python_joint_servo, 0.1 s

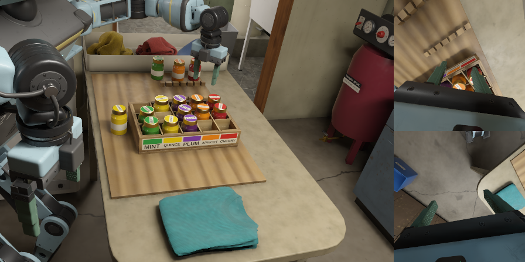R joints 17 123 31 124 124 -84 45, 379 -324 1040, 0 0 -100, 0 100 0, 110. L joints 119 76 -82 99 91 -95 -82, 478 471 906, 1 -1 -100, 96 -26 1, 58. Torso joints 353. Base. Camera 625 -697 1470, -10 83 -55, 97 21 13
right.servo_j([0.296, 2.139, 0.549, 2.165, 2.165, -1.460, 0.788])
right.gripper.move(0.110)
left.servo_j([2.069, 1.322, -1.433, 1.735, 1.581, -1.660, -1.426])
left.gripper.move(0.058)
torso.move(0.353)
base.move(0.000, 0.000, 0.000)

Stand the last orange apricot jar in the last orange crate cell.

left.servo_j([2.048, 1.446, -1.414, 1.743, 1.584, -1.660, -1.541])
